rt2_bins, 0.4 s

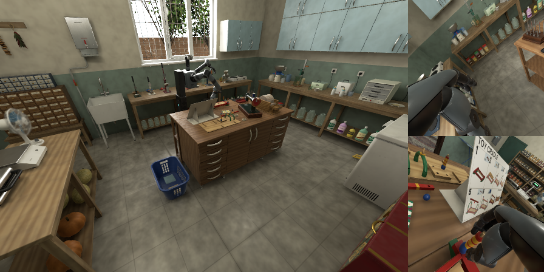R 213 -483 110, -7 -7 -100, -87 -49 10, 28, tips 17 25 124, 26 70 125, 6 69 125, -13 41 62. L 618 174 410, 0 0 -100, -100 0 0, 96, tips 17 13 122, 29 -106 123, 6 -107 125, -18 -107 121. Base. Camera -999 -2328 895, 41 74 -53, 87 -50 -2

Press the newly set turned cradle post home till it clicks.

0 128 128 131 128 128 128 180 128 128 128 128 128 128 128 128 128 128 128 129 128 128 128 128 128 128 0 128 128 128 128 128 128 128 128 128 128 128 128 128 128 128
